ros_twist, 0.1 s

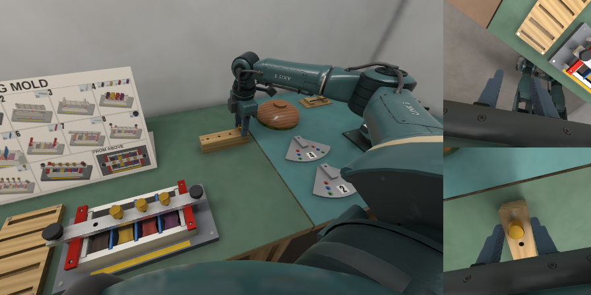R 504 -378 62, 0 0 -100, -97 23 0, 42. L 328 311 242, 0 0 -100, 16 -99 0, 42. Base. Camera 99 -44 470, 61 -39 -69, -53 -85 0

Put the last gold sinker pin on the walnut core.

right_twist: {linear: {x: 0.000, y: 0.001, z: 0.004}, angular: {x: 0.00, y: 0.00, z: 0.00}}
right_gripper: {position: 0.002}
left_twist: {linear: {x: 0.000, y: 0.000, z: 0.000}, angular: {x: 0.00, y: 0.00, z: 0.00}}
left_gripper: {position: 0.042}
cmd_vel: {linear: {x: 0.000, y: 0.000}, angular: {z: 0.00}}
